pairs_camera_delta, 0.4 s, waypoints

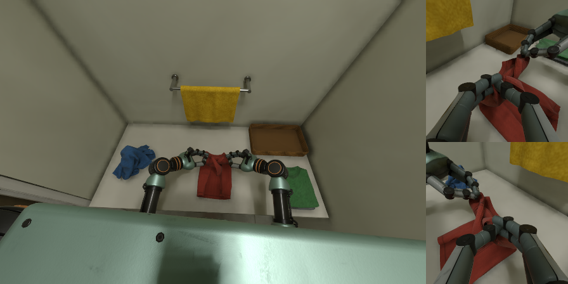R 80 78 707, -71 -14 69, 56 -69 45, 0, tips 0 1 144, 12 0 145, -12 8 146. L -38 72 713, 72 -12 69, 55 70 -45, 0, tips 0 3 145, 12 0 146, -12 -10 147. Base. Head 5 57. Camera 790, 0 -54 -84

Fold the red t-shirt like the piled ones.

R: position x=-4 y=+51 z=+6 rotation rx=+2.3 ry=-0.3 rz=+5.5 thumb thumb_x=+0 thumb_y=+25 thumb_z=-18 index index_x=+0 index_y=-20 index_z=-12 middle middle_x=+0 middle_y=-23 middle_z=-12 | L: position x=-2 y=+52 z=+5 rotation rx=+2.7 ry=+1.2 rz=-4.7 thumb thumb_x=+0 thumb_y=-14 thumb_z=-8 index index_x=+0 index_y=+11 index_z=-6 middle middle_x=+0 middle_y=+14 middle_z=-6 | base forward=+0 left=+0 turn_left=+0.0
